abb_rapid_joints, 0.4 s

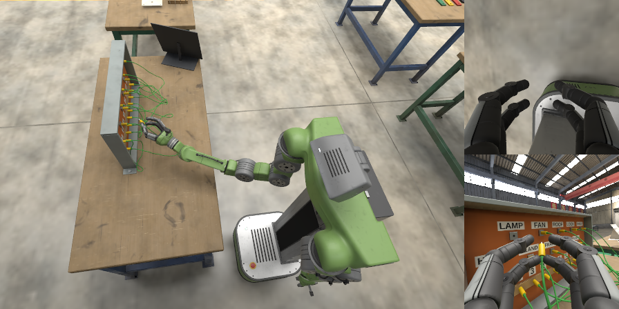R joints 22 -3 60 42 63 20 16, 695 -526 1075, 75 -60 27, -62 -78 -4, 22, tips 18 -19 147, 18 19 147, -18 9 143, -18 -9 143. L joints -17 -57 41 22 2 -25 -153, -146 274 411, -27 11 -96, 96 1 -27, 40, tips 18 28 147, 18 -28 147, -18 -28 147, -18 28 147. Torso joints 635. Base. Camera 462 262 2112, -14 -48 -87, -99 15 8
T_ROB_R: MoveAbsJ [22.5,-2.5,60.4,41.7,63.2,19.7,15.6], vmax, fine, tool0;
T_ROB_R: g_MoveTo 22.2;
T_ROB_R: Set_thumb [18.4,-19.2,147.2];
T_ROB_R: Set_index [18.4,19.0,146.8];
T_ROB_R: Set_middle [-18.4,9.4,143.4];
T_ROB_R: Set_ring [-18.4,-9.2,143.4];
T_ROB_L: MoveAbsJ [-17.0,-57.3,40.6,21.5,1.9,-25.4,-152.8], vmax, fine, tool0;
T_ROB_L: g_MoveTo 39.9;
T_ROB_L: Set_thumb [18.4,27.8,146.6];
T_ROB_L: Set_index [18.4,-28.0,146.6];
T_ROB_L: Set_middle [-18.4,-28.0,146.6];
T_ROB_L: Set_ring [-18.4,27.9,146.6];
Set_torso [634.7];
Set_base [0.0,0.0,0.0];

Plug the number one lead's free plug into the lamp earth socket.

T_ROB_R: MoveAbsJ [33.5,1.4,59.0,47.5,75.7,-24.8,35.9], vmax, fine, tool0;
T_ROB_R: g_MoveTo 22.6;
T_ROB_R: Set_thumb [18.4,-19.3,147.2];
T_ROB_R: Set_index [18.4,19.5,146.8];
T_ROB_R: Set_middle [-18.9,3.0,140.7];
T_ROB_R: Set_ring [-18.4,-2.8,140.7];
T_ROB_L: MoveAbsJ [-17.0,-54.5,38.0,20.3,1.4,-24.2,-152.9], vmax, fine, tool0;
T_ROB_L: g_MoveTo 40.3;
T_ROB_L: Set_thumb [18.4,28.0,146.6];
T_ROB_L: Set_index [18.4,-28.4,146.2];
T_ROB_L: Set_middle [-18.4,-28.4,146.2];
T_ROB_L: Set_ring [-18.4,28.3,146.2];
Set_torso [641.4];
